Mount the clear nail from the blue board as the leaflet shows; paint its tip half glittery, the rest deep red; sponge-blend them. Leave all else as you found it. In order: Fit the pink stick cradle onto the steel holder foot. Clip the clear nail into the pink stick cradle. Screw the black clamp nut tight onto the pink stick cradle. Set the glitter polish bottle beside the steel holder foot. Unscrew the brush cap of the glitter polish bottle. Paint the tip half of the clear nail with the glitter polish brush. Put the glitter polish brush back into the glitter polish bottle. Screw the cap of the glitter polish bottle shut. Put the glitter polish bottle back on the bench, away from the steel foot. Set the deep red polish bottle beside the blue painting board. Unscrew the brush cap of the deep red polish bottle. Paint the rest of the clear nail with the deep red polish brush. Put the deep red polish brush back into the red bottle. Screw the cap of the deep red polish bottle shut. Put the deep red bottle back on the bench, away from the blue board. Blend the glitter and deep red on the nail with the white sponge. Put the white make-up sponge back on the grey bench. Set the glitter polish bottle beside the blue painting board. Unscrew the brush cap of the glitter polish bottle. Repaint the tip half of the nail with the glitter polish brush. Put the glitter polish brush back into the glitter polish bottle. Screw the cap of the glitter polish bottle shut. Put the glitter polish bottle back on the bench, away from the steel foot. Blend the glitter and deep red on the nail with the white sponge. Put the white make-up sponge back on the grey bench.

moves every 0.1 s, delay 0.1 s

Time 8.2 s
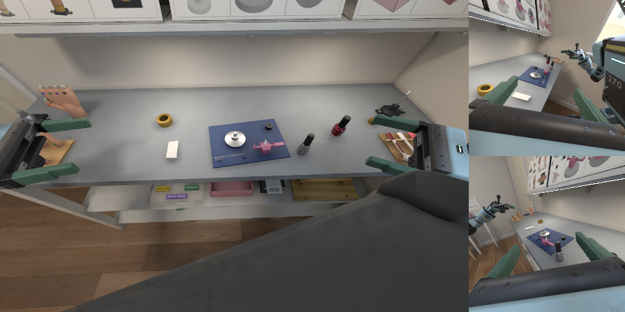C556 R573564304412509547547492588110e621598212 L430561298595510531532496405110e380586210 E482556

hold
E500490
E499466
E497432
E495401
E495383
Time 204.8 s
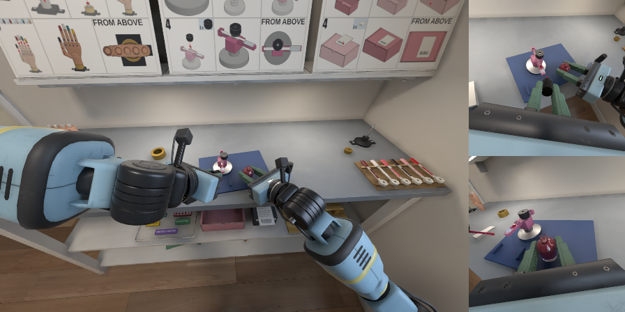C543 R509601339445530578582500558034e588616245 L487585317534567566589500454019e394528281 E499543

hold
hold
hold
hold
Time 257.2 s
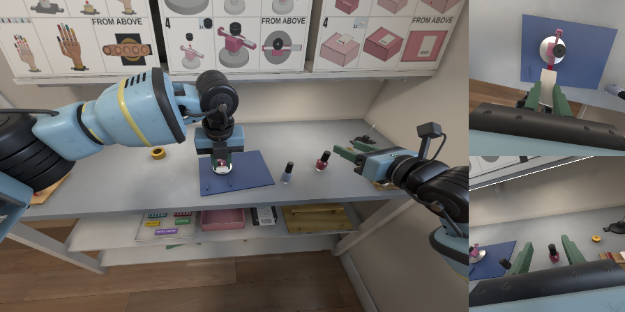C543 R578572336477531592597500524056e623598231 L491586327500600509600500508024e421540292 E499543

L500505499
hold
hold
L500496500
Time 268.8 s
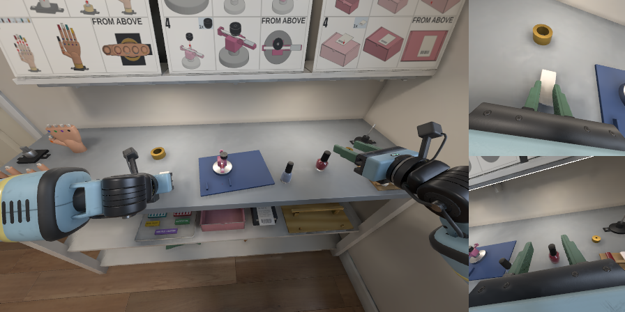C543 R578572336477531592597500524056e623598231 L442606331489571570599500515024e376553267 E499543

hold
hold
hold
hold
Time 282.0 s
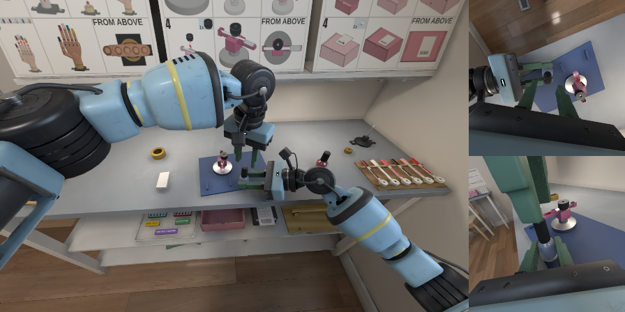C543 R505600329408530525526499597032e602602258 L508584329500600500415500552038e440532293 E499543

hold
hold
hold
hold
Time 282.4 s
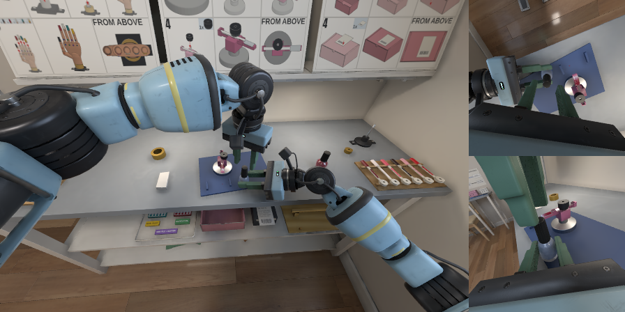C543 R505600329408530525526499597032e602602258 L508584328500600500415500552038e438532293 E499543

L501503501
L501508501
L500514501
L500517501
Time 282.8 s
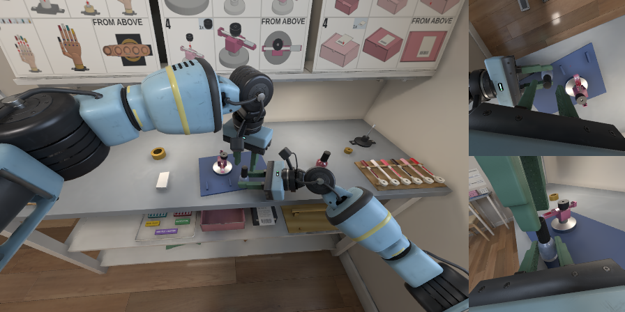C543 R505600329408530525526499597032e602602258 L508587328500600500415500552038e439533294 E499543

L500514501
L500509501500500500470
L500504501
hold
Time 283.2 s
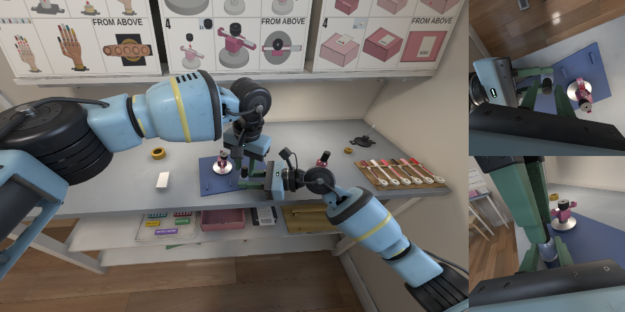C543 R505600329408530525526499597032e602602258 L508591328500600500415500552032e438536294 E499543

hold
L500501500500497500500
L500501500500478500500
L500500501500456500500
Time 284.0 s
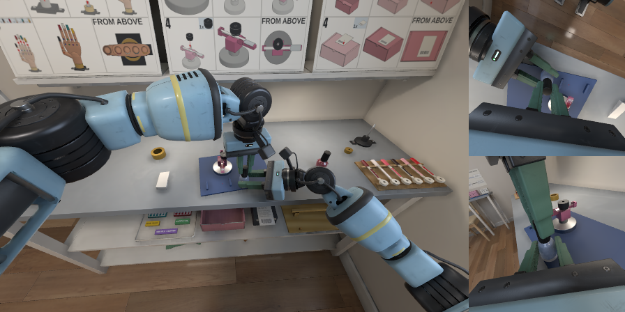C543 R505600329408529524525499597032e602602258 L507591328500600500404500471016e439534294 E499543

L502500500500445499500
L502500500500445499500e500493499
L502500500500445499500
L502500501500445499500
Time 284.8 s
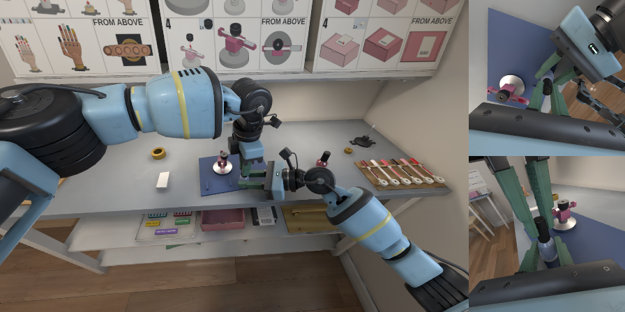C543 R505600330408529525526500597032e602603258 L507591328499600500535500406016e439531293 E499543

L503500502501445499500e502492498
L502500502501445499500
L502500502501445499500
L502500502501445499500
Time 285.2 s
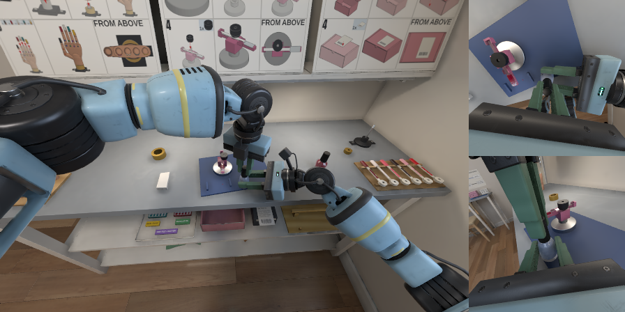C543 R505601330408530525526500597032e602603258 L507592328499600499592500462016e440529293 E499543

L502500502501445500500
L502500502501445500500
L502500502501444500500e503492498
L501500502501444499500
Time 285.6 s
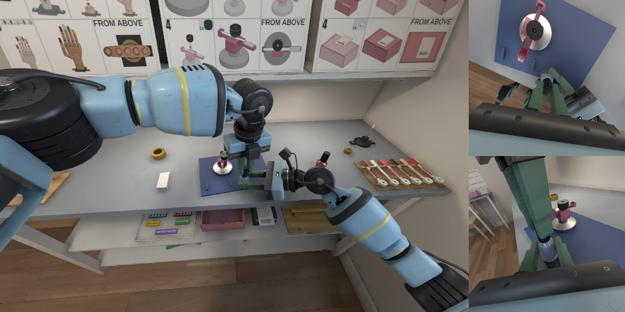C543 R505600330408530525526500597032e602603258 L508592328499600499591501541016e441527293 E499543

L501500502501445500500
L501500502501449500515
L501500501501468500500
L500500501501488500500
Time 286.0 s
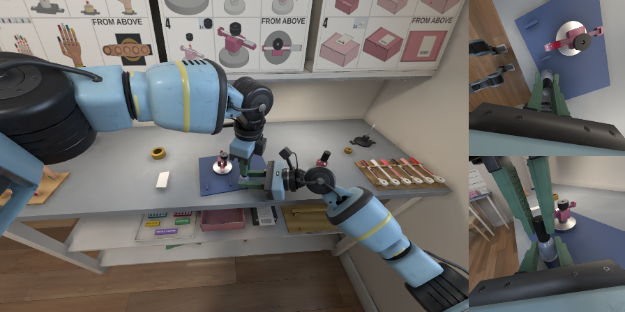C543 R505600329408530525526500597032e602602258 L508591328500600499543501590017e441523292 E499543

L500501501500498500500
L500501501500504500500
L500501500500524500500
L500500500500544500500
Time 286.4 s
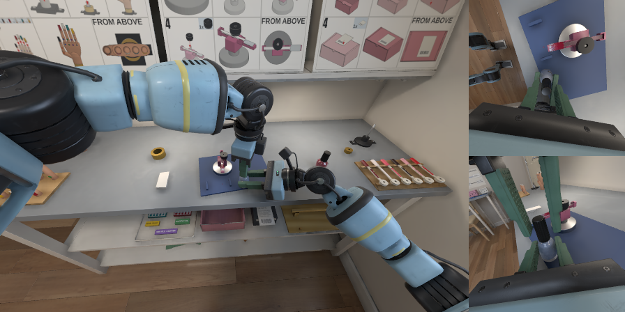C543 R505600329408530525526499597032e602602258 L508591328500600500539500592031e441523292 E499543

L500500501500554500500e498504501
L500500501500555500500
L500500501500556500500
L499501500500556500500
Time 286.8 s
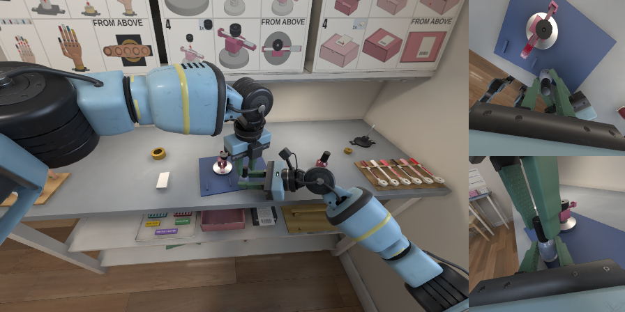C543 R505600330408530525526499597032e602603258 L508591328500600500593500538031e441525292 E499543

L499501501500556500500
L500500501500556500500
L500501500500556500500
L500501500500555500500
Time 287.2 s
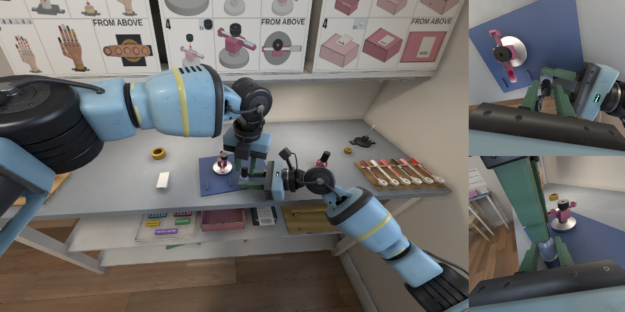C543 R505600330408530525526499597032e602603258 L508591328500600500590500457031e440529293 E499543

L500500500500555500500
L500500501500556501500
L500500501500556500500
L500501501500556500500
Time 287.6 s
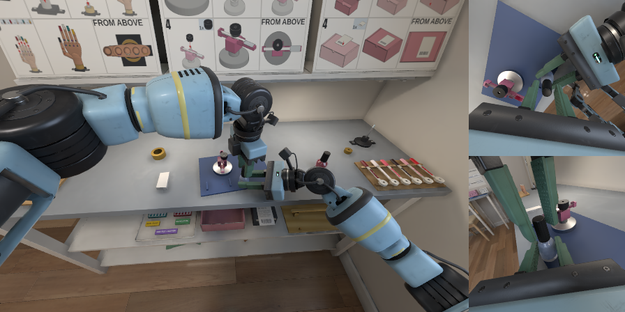C543 R505600330408530525526499597032e602603258 L508591328500600500529500404031e439531293 E499543

L500501501500556500500
L500500500500556500500e501501501
L500500500500556500500
L500500500500556500500
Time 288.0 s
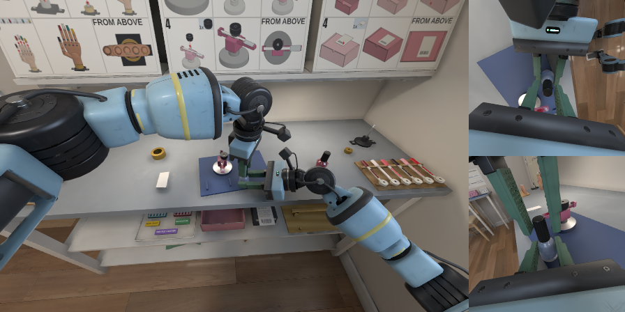C543 R505600329408530525526499597032e602602258 L508591328500600500458500409031e439533294 E499543

L500501501500556500500
L500501501500556500500
L500500501500555500500
L500500501500555501500
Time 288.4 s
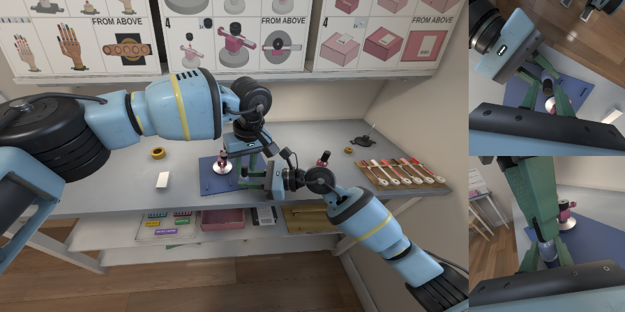C543 R505600329408530525526499597032e602602258 L508591328501600500402501480031e439534294 E499543

L500501500500556501500
L500501500500553500500
L499500500500533500500
L499500501500512500500
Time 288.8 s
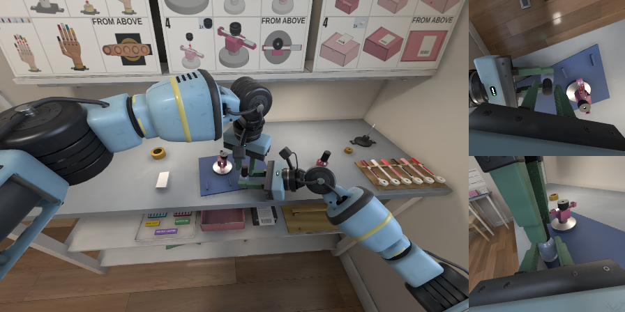C543 R505600329408530525526499597032e602602258 L508591328500600500413500549031e439536294 E499543

hold
hold
L500500500500499500477
hold
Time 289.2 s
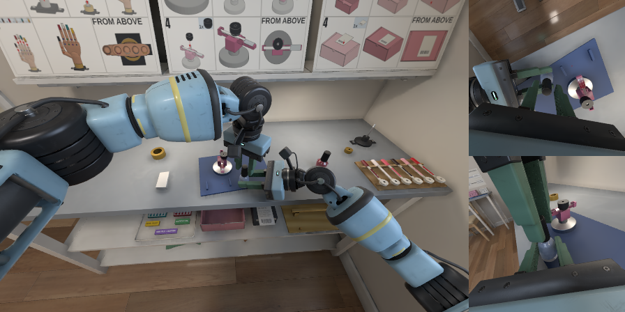C543 R505600329408530525526499597032e602602258 L508591328500600500418500558031e438536294 E499543

hold
hold
L500501501500497500500
L500500501500478500500e502495500
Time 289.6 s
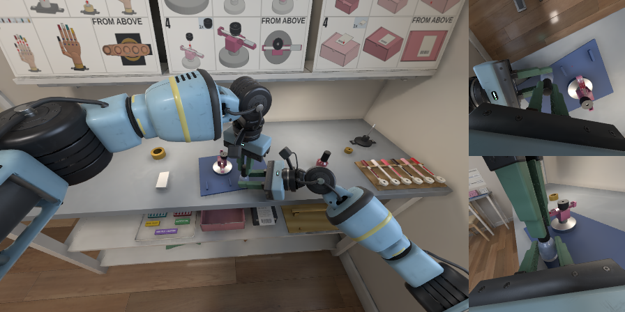C543 R505600329408530525526499597032e602602258 L508591328500600500418500557016e438536294 E499543

L500500501500457500500
L501500501500447500500
L501500501500445500500
L501500501500445499500
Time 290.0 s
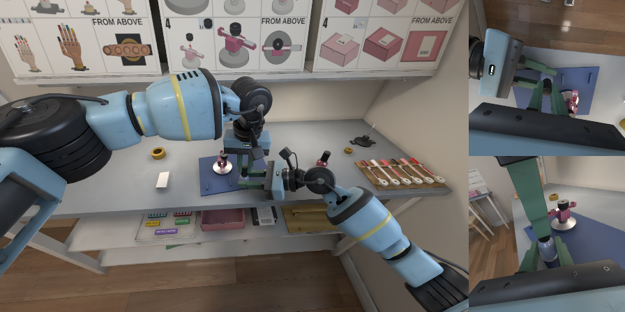C543 R505600329408530525526500597032e602602258 L508591328500600500400500508016e439535294 E499543

L501500500500445499500
L501500500500445499500e501494500
L501500501501445499500
L502500501501445499500
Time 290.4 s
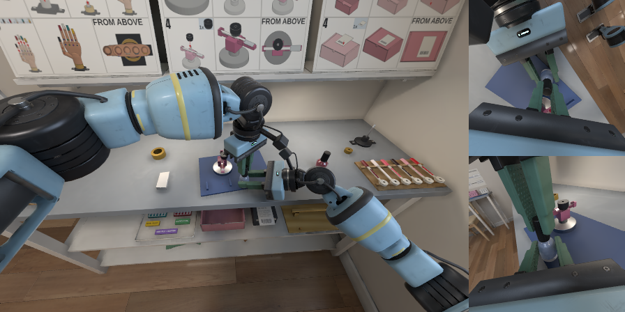C543 R505600329408530525526500597032e602602258 L507591328500600500433500426016e439533294 E499543

L502500501500445499500
L502500501500445499500
L502500501501445499500
L502500501501445500500e501492499
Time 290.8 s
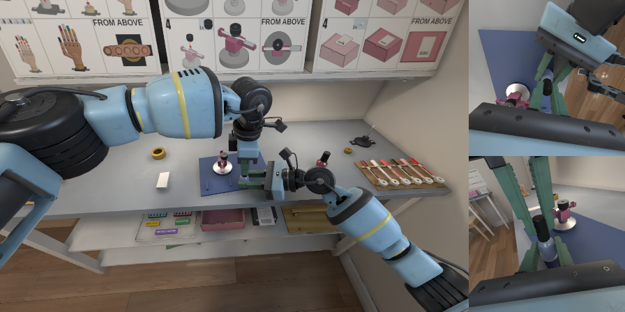C543 R505600330408530525526500597032e602603258 L507591328499600499498499400016e439532293 E499543

L502500501501445500500
L502499501501445499500
L502499501501448499500
L501497502501467500500
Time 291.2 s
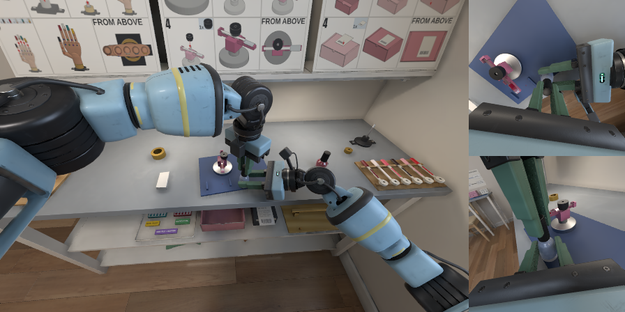C543 R505600329408530525526500597032e602603258 L507591328500600499578500438016e440529293 E499543

L501495501
hold
hold
hold
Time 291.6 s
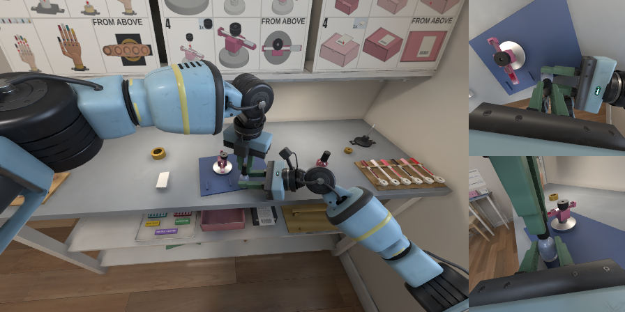C543 R505600329408530525526500597032e602602258 L508589328499600500589501454016e440528293 E499543

L501497501
L501494501
L501490501
L500488500
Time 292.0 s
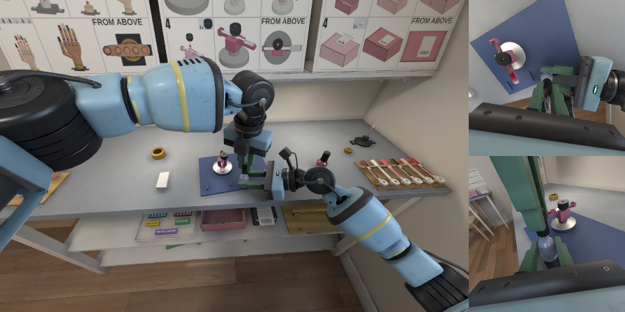C543 R505600329408530525526499597032e602602258 L508588328499600500589501454016e440527293 E499543

L500487500
L499487500
L500490501
L500493501
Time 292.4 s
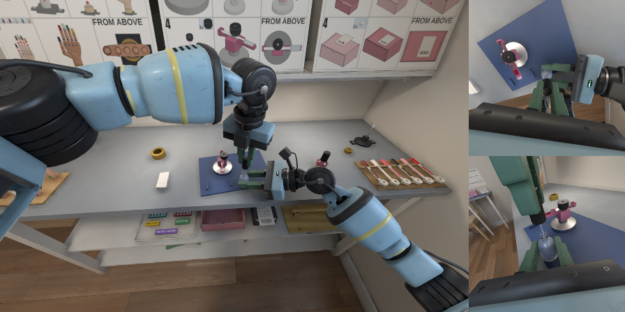C543 R505600329408530525526499597032e602602258 L508582328499600500589501454016e440525292 E499543

hold
hold
L500500501
hold
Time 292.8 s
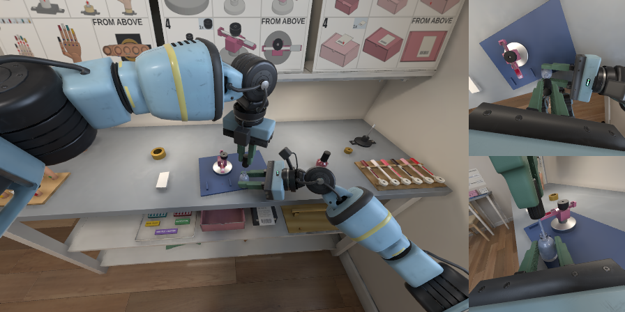C543 R505600329408530525526499597032e602602258 L508581328499600500589501454016e440524292 E499543

L500500500
L500496500
L499491500
L495492499505500497500
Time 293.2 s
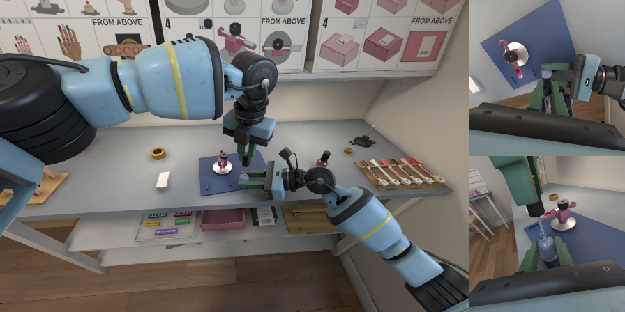C543 R505600329408530525526499597032e602602258 L508579328499600500589501454016e440523292 E499543

L490496496511500494500
L483499493516499492500
L480500490519499490500e449486489
L479501489521500489500e448489486
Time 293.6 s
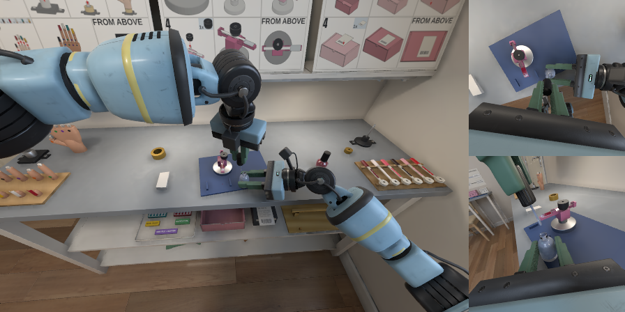C543 R505600329408530525526499597032e602602258 L502578326508598518589501455016e428520290 E499543

L478503488523500489500
L478506489523500488500e454499484
L478508489523501488500e458504484
L480508490521501489500
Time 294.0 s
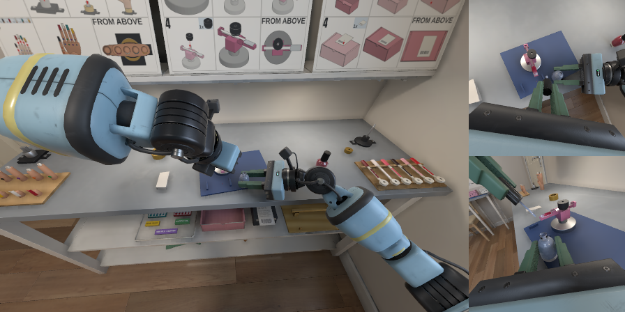C543 R505600329408530525526499597032e603602258 L493579321525584549589500455015e407517284 E499543

L483507491518500491500
L489505495513500494500
hold
hold
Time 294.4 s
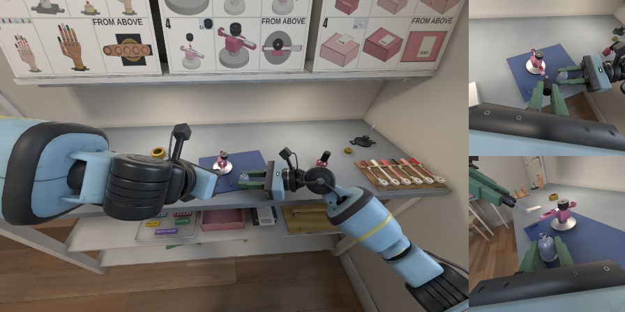C543 R505600329408530525526499597032e603602258 L487582317534567566589500454015e394524280 E499543

hold
hold
hold
hold
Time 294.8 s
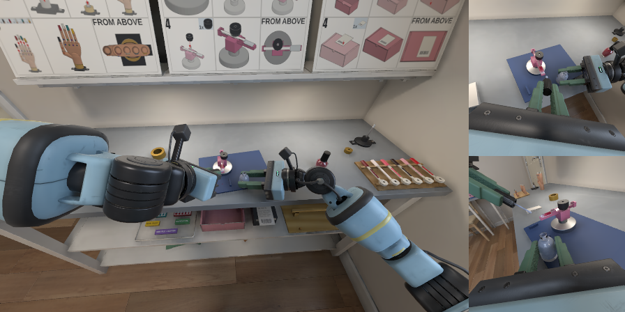C543 R505600329408530525526499597032e602602258 L487582317534567566589500454015e394525280 E499543

hold
hold
hold
hold
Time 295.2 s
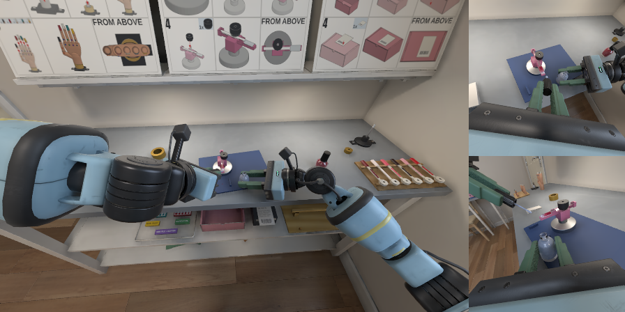C543 R505600329408530525526499597032e602602258 L487582317534567566589500454015e394525280 E499543

hold
hold
hold
hold
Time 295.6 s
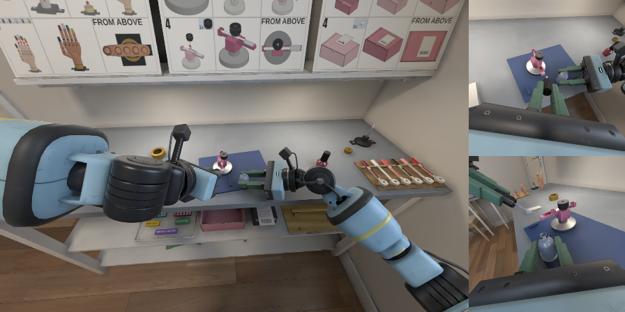C543 R505600329408530525526499597032e602602258 L487582317534567566589500454015e394524280 E499543

hold
hold
hold
hold
